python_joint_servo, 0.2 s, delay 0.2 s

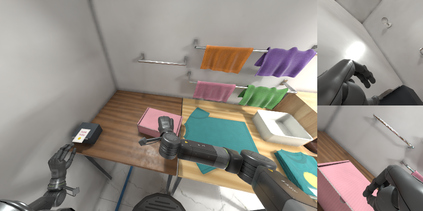R joints 50 17 -81 112 -9 -84 76, 453 50 914, 43 8 -90, 88 16 44, 0, tips 10 46 122, 21 49 125, 6 44 69, -10 41 61, -22 40 55. L joints -25 48 -18 65 55 89 4, 293 524 840, 99 10 -6, -5 -1 -100, 24, tips 15 -27 124, 24 -67 125, 6 -65 125, -10 -40 66, -21 -39 59. Torso joints 330. Base. Head 8 42. Camera 81 14 1427, 72 10 -68, 14 -99 0
right.servo_j([0.876, 0.294, -1.419, 1.960, -0.165, -1.472, 1.329])
right.gripper.move(0.000)
right.move_thumb(0.010, 0.046, 0.122)
right.move_index(0.021, 0.049, 0.125)
right.move_middle(0.006, 0.044, 0.069)
right.move_ring(-0.010, 0.041, 0.061)
right.move_little(-0.022, 0.040, 0.055)
left.servo_j([-0.434, 0.839, -0.310, 1.132, 0.952, 1.549, 0.075])
left.gripper.move(0.024)
left.move_thumb(0.015, -0.027, 0.124)
left.move_index(0.024, -0.067, 0.125)
left.move_middle(0.006, -0.065, 0.125)
left.move_ring(-0.010, -0.040, 0.066)
left.move_little(-0.021, -0.039, 0.059)
torso.move(0.330)
base.move(0.000, 0.000, 0.000)
head.move(0.140, 0.735)

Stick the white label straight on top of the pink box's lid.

right.move_thumb(0.012, 0.046, 0.122)
right.move_index(0.021, 0.048, 0.125)
right.move_little(-0.021, 0.040, 0.055)
left.servo_j([-0.316, 0.815, -0.344, 1.022, 0.903, 1.546, 0.136])
left.gripper.move(0.019)
left.move_thumb(0.015, -0.029, 0.125)
left.move_index(0.024, -0.064, 0.125)
left.move_little(-0.020, -0.039, 0.060)
